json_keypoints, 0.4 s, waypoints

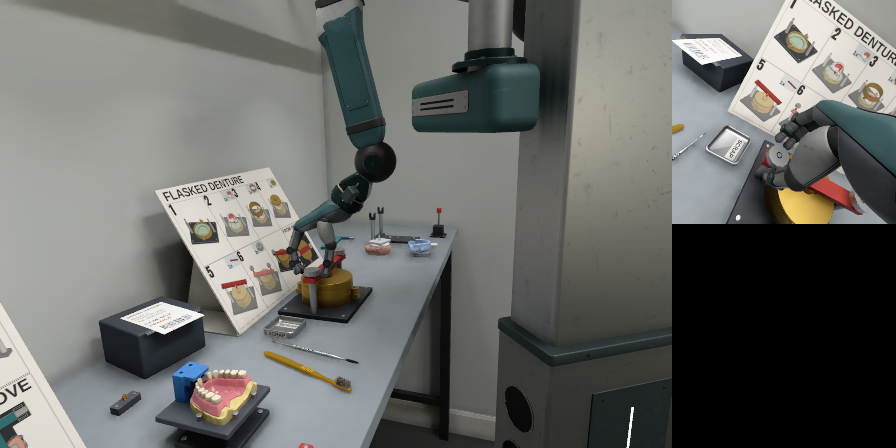R 212 370 99, -14 13 -98, 64 77 1, 38, tips 14 20 124, 24 73 125, 6 73 125. Base. Camera -580 498 364, 95 -22 -22, -23 -97 -4
{"arm": {"points": [229.0, 354.4, 217.2, 193.1, 347.5, 99.2, 230.4, 391.8, 99.5], "thumb": [14.1, 20.3, 124.5], "index": [24.1, 73.2, 125.2], "middle": [6.3, 73.1, 124.9]}, "base": [0.0, 0.0, 0.000]}

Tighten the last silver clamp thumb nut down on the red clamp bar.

{"arm": {"points": [200.5, 372.4, 219.0, 201.5, 342.0, 99.4, 218.7, 397.2, 99.5], "thumb": [14.3, 20.5, 124.6], "index": [24.2, 73.1, 125.2], "middle": [6.3, 73.3, 124.8]}}
